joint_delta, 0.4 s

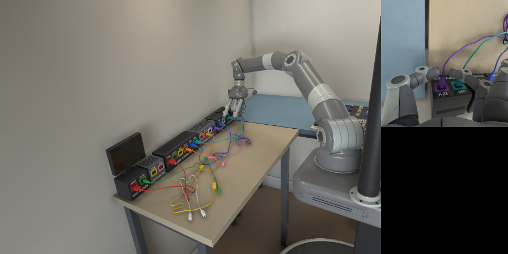R joints 51 60 43 54 -57 103 -148, 657 -319 45, -5 24 -97, -13 96 24, 19, tips 0 -22 157, 30 125 156, 0 20 160, -30 126 156. Torso joints 606. Base. Camera -143 940 653, 63 -67 -40, -76 -64 -13

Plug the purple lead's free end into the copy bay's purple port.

R517480510547508453528501t500499500i500500500m500500500r500500500 B500500500
